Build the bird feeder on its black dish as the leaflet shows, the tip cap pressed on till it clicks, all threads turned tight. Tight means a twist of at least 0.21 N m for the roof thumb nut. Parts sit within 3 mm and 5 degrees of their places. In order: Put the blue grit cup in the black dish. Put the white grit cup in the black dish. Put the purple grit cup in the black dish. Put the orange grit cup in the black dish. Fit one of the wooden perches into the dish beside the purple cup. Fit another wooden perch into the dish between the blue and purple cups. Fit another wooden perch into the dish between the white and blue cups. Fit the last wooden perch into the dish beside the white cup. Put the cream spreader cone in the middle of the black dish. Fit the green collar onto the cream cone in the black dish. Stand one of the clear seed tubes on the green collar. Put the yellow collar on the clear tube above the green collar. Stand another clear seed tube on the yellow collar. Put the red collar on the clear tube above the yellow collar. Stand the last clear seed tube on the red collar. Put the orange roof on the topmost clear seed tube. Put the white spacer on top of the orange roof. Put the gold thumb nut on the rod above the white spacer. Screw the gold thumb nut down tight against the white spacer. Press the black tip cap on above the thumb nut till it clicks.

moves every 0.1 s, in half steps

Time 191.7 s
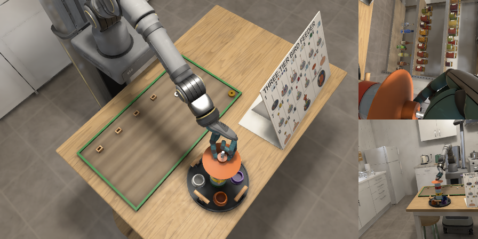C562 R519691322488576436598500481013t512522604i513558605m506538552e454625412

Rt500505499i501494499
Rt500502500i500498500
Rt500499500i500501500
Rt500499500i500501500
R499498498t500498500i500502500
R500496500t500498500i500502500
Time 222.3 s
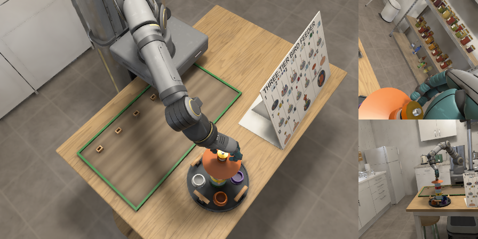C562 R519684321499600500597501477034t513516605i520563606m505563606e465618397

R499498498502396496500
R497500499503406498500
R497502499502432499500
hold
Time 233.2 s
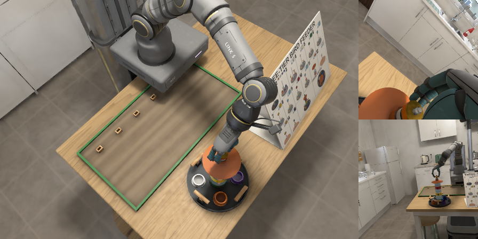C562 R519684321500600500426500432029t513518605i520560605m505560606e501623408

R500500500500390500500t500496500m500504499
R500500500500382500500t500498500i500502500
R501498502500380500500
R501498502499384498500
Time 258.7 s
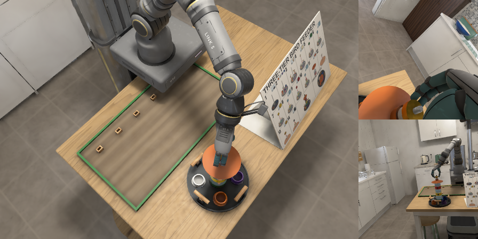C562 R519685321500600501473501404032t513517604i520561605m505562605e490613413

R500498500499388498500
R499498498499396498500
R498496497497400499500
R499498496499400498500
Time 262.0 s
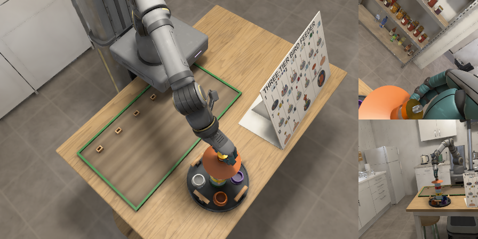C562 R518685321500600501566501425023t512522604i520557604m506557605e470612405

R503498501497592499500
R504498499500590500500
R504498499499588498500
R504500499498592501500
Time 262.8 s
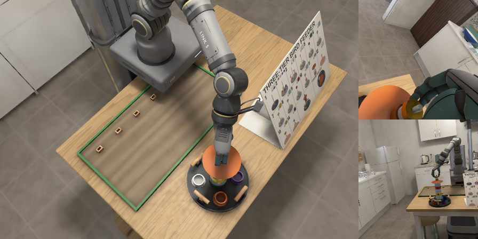C562 R519685321501600501466501406023t512522604i520558605m506557605e489613414

R502498496497622502500
R502498496498618504500
R502498499499614503500
R502500499499592503500
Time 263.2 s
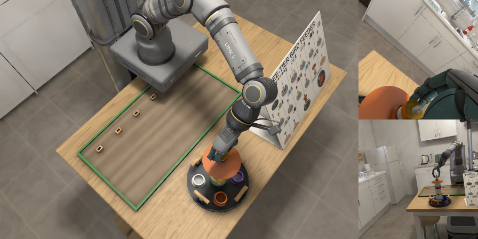C562 R519685321501600500417500445023t512522605i519557605m506557605e501624407

R502500499498558501500
hold
R502500499500510500500
hold
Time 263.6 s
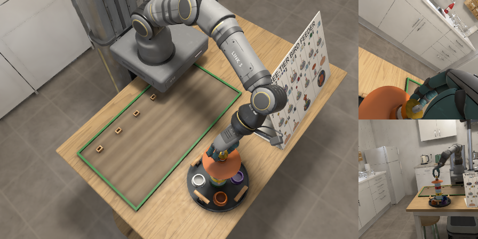C562 R519685321500600499408500461023t512522605i519558605m506557605e504630403

hold
hold
R501500497500498500500t503508498i500497499
R501498497500490500500t501503500i500499500m500499500
R501498497500464500500t500499500i500501500m500501500
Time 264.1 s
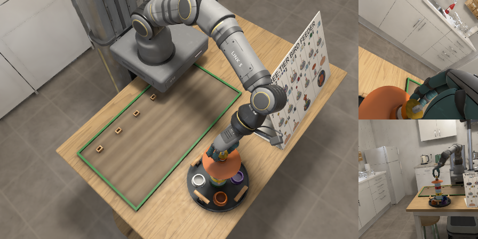C562 R519685321500600499409500459024t512521605i520558605m505557605e504630403

R501498497500436500500t500499500i500501500
R499500498500414500500t500498500i500502500m500502500
R500500500500402500500t500498500i500503500m500502500
R498500501500390500500t500496500i500504500m500504500
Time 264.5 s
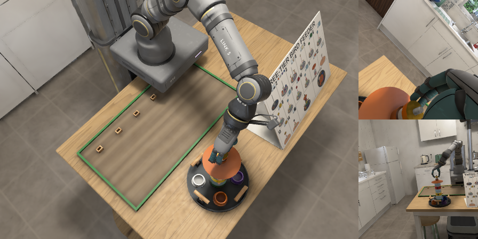C562 R519685321501600500437500423029t512519605i520561605m505560605e499621409

R498500501500380500500t500496500i500502500m500503500
R498498501500378500500
R501498502500382500500
R500498500499390498500
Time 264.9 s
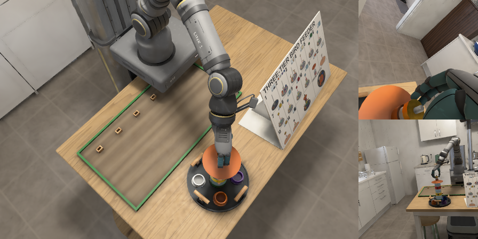C562 R519685321500600501497501400034t512516605i520562605m505563605e486612414

R499498498497398499500
R498496497497400499500
R498496497499400498500
R499496496501394497500
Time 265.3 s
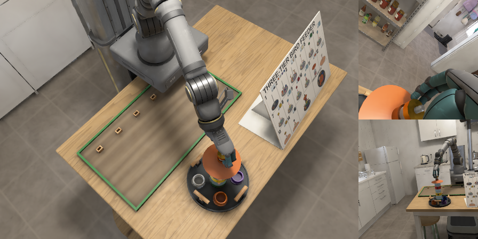C562 R519685322498600501551501414034t512516605i520562605m505563605e475610410

R499496496501388497500
R502494496501382494500
R502494496501378494500
R501496497501382494500
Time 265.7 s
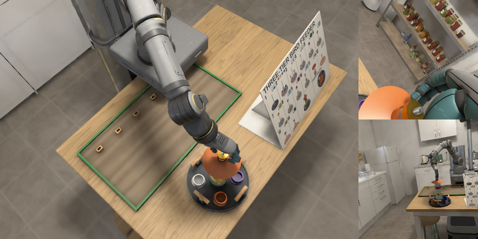C562 R519685321498600500592502461034t512516605i520562605m505563605e467615400

R501498497501390494500
R499498498502396496500
R499500498502406499500
R497500499502432499500
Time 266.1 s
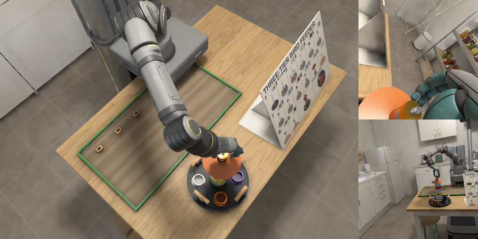C562 R519684321500600500599500517034t512516605i520562605m505563605e465627387

hold
R498500501
hold
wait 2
R500500500500504500500t500507500i500494500m500494500
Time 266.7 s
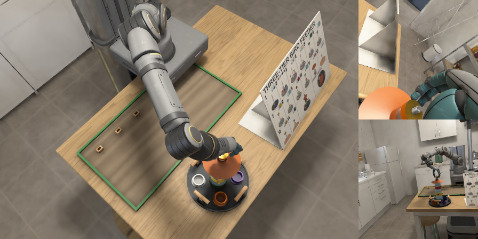C562 R519685321500600500596500527034t512516605i520562605m505563605e467632383

R500500500500506500500i500489500m500489500
R500500500500508500500t500507500i500495500m500495500
R502498499500508500500t500501500i500499500m500497500
R500500500500510500500t501507498i500498499m500498499
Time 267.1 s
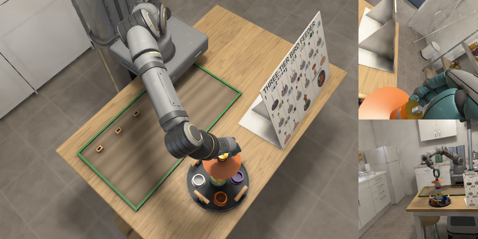C562 R519685321500600500597500524025t512519605i520557606m506557606e466631384

R500500500500516500500t501511497i500495498m500496498
R500500500500542500500t502514496i499494498m500495497
R502498499500572500500
R502498499500598500500t501511497i499496499m499496498
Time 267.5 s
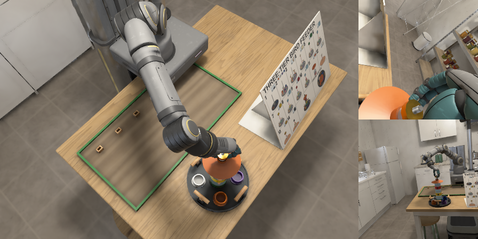C562 R519685321500600500600500505023t513521604i520556605m506556605e465626388

R501498502500612500500t501509498m499496499
R500498500500616500500
R500498500500614500500t501511498
R500498500500608500500t502512497i499495499
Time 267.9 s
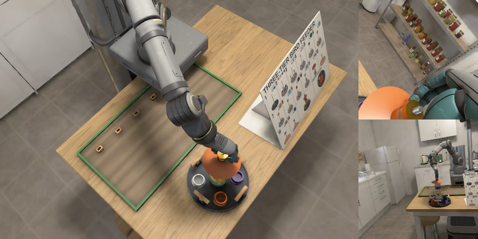C562 R519685321500600501584501446023t512521604i520556605m505556605e467614401

R500498500497600499500t502513497m500495498
R500498500497594499500
R500498500497590499500t502512498
R502498499500588500500
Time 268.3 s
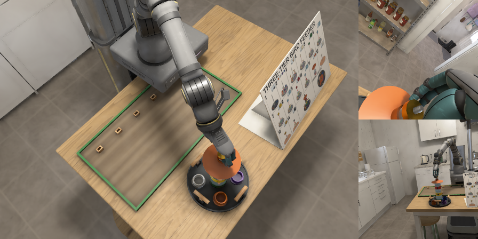C562 R519685321501600501545500411022t512522604i520556605m505557605e475610410

R502498499500588500500
R502498499499592503500
R502498499498598504500
R501498497498608504500
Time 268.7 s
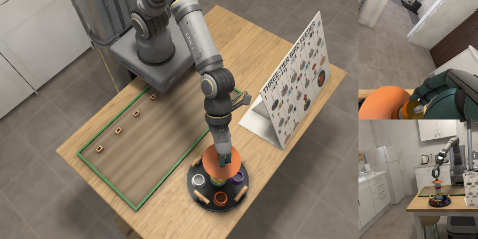C562 R519685321502600501497501400022t511522605i520556605m505557605e485611414

R501498497498618504500
R499498498498622504500t504511497m500493498
R500498500498620504500e574568459
R500498500498616504500
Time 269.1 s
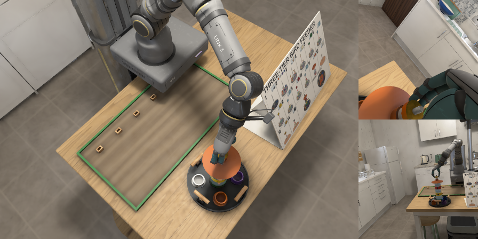C562 R519685321502600500437501422022t511521605i520556605m506557605e497619411

R501498502499606503500
R501498502499576503500
hold
hold
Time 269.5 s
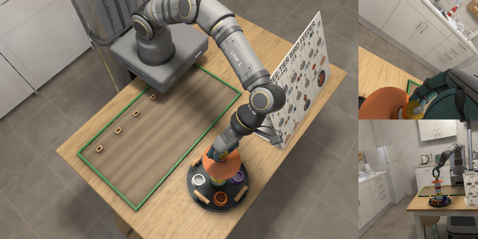C562 R519685321500600499409500459022t512522604i520556605m506557605e504629403

hold
hold
hold
R499498503503498501500t502505499i499497499m500496499
R499498503503492501500t500501500i500499500m500499500
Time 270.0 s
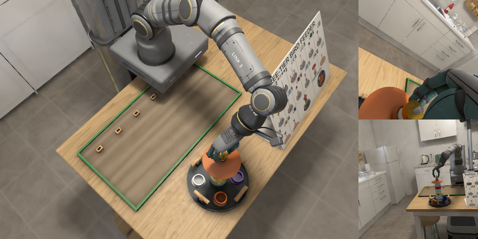C562 R519685321500600499408500460022t512522604i520556605m506557606e504630403

R499498503500470500500t500499500i500501500m500501500
R501498502500446500500t500498500i500502500m500502500
R498498501500426500500t500498500i500502500m500502500
R500500500500414500500t500497500i500503500m500503500
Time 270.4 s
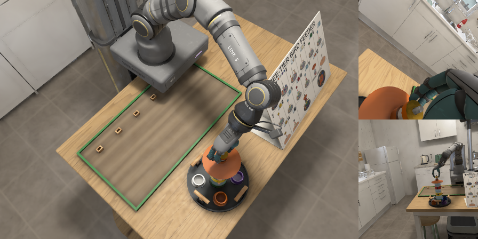C562 R519685321500600500420500441027t512519605i520558605m506560606e501624407

R500500500500408500500t500496500i500504500m500503500
R501500502500402500500t501497500
R499500503500396500500
R498498501500390500500i500501500
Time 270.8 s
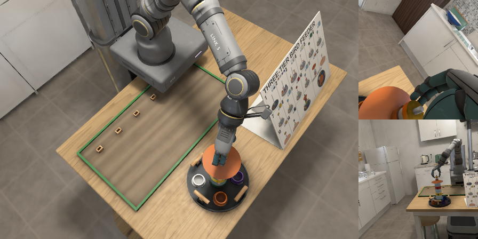C562 R519685321500600500461500408034t512516605i520562605m506562606e492615413

R498498501499394498500
R499498498499402498500
R499498498499412498500
R501496497499420498500
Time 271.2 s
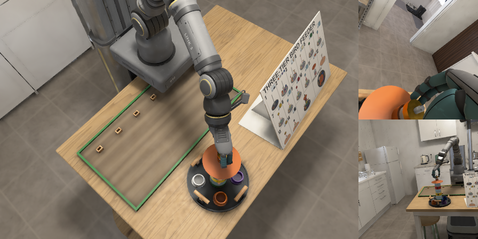C562 R519685322500600501516501401034t512516605i520562605m506563606e481610413

R501496497499444498500
R501496497499468498500
hold
hold
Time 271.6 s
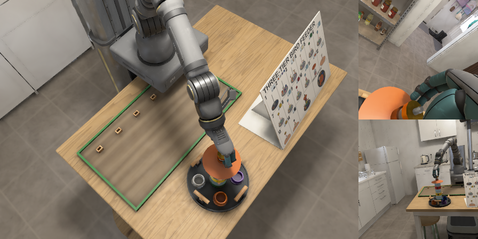C562 R519685321500600500539500408034t512516605i520562605m506563606e476610411

R499500498
hold
hold
R500500500500502500500t500507500i500494500m499494499
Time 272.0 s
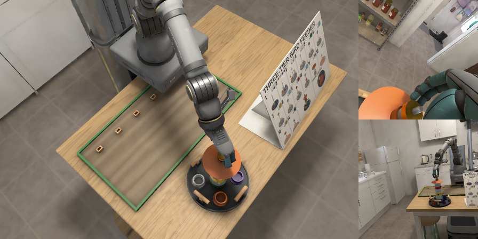C562 R519685321501600500540500408034t512516605i520562605m506562606e476610411

R500500500500506500500t500511500i500489500
R500500500500508500500t500506500i500494500m500494500
R500500500500510500500t500501500i499498500m500499500
R499500498500510500500t502512496i498494498m500494498
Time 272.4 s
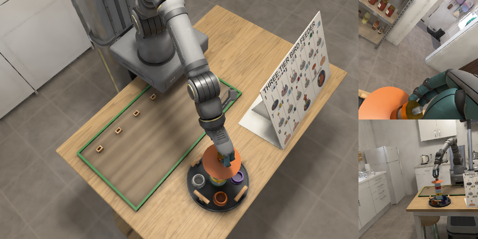C562 R519685321501600500536500407024t512521605i520557606m505558606e477610412

R500500500500514500500t503525491i498488496m499489495
R499500498500532500500t504532486i498483494m499485493
R499500498500554500500i498484494
R499498498500572500500i497484494m500484493
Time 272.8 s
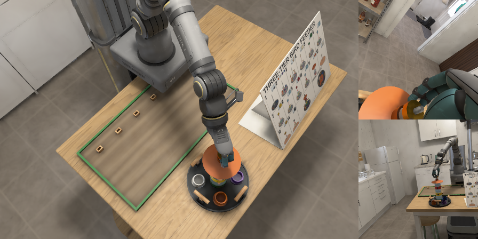C562 R519685321501600500518500402020t510524604i522555605m505557605e480610413

R499498498500582500500t506530487
R499498498498590501500t508530487
R499498498498596501500
R499498498498602501500
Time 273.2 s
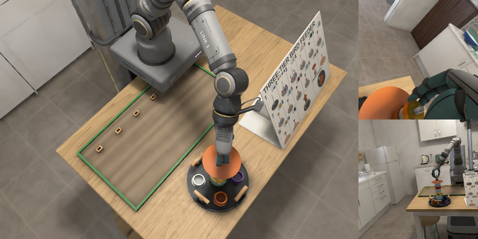C562 R519685321501600500470500405020t508524604i522554605m506558605e489613414

R497498499498600501500t510530486
R497498499498574501500
Rt514530487m498485494
R500498500500518500500
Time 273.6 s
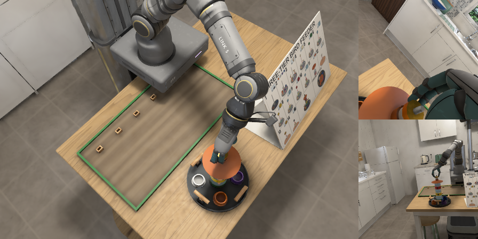C562 R519685321500600499436499423018t505524603i521554605m506557605e498619411

hold
Rt517529488
hold
R498498501500500500500t509515496i498492498m500493498
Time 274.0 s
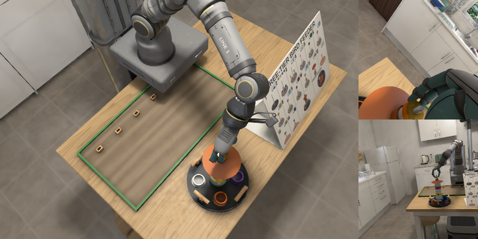C562 R519685321500600499435500424019t506524604i521554605m505556605e498620411

R500498500500496500500t499500500i500499500m501500500
R500498500500476500500t499499500i500501500m500501500
R500498500502442499500t500499500i500501500m500502500
R498500501502408499500t500499500i500502500m499502500
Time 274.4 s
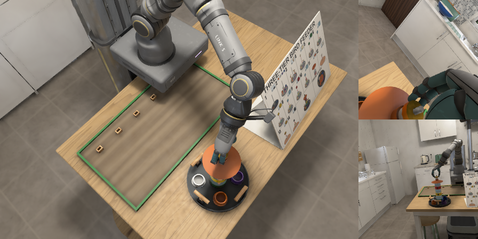C562 R519685321500600500450500414023t505521604i522557605m505559605e496618412

R498500501500384500500t500498500i500502500m500503500
R500498500498396501500t503493500i499506500m500506500
R500496500497430499500t506493500i499507499m500504500
Rt506496501i498504500m500501500
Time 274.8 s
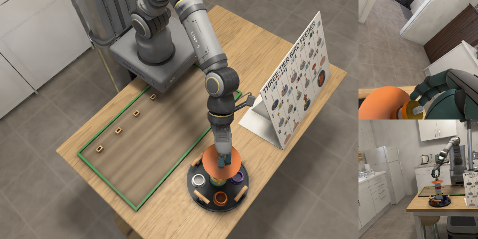C562 R519685321500600500499500400035t509515604i521563605m505564605e486611414

Rt504500500i499501500
Rt502501500
Ri500499500
Rt501503500i500497500m501498500
R499500498500502500500t501508500i500492500m501492500
